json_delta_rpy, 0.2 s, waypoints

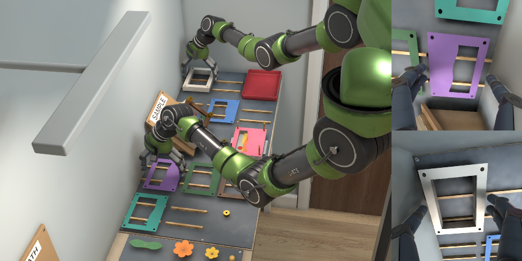R 630 -657 38, 0 0 -100, -100 -1 0, 112, tips 0 -65 145, 12 64 147, -12 64 147. L 622 -118 32, 0 0 -100, 100 2 0, 113, tips 0 66 146, 12 -64 147, -12 -64 147. Base. Camera 158 946 1128, 24 -74 -63, -97 -24 -8

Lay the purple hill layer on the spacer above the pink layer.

{"right": {"position": {"x": 0.2, "y": -0.1, "z": -2.1}, "rotation": {"roll": 0.0, "pitch": -0.2, "yaw": 0.0}, "thumb": {"thumb_x": 0.0, "thumb_y": 0.4, "thumb_z": 0.1}, "index": {"index_x": 0.0, "index_y": 0.4, "index_z": 0.0}, "middle": {"middle_x": 0.0, "middle_y": 0.4, "middle_z": 0.0}}, "left": {"position": {"x": -0.2, "y": 0.1, "z": 0.0}, "grip": 0.89, "thumb": {"thumb_x": 0.0, "thumb_y": -1.0, "thumb_z": 0.1}, "index": {"index_x": 0.0, "index_y": 0.1, "index_z": 0.1}, "middle": {"middle_x": 0.0, "middle_y": -0.3, "middle_z": 0.1}}, "base": {"forward": 0.0, "left": 0.1, "turn_left": 0.0}}
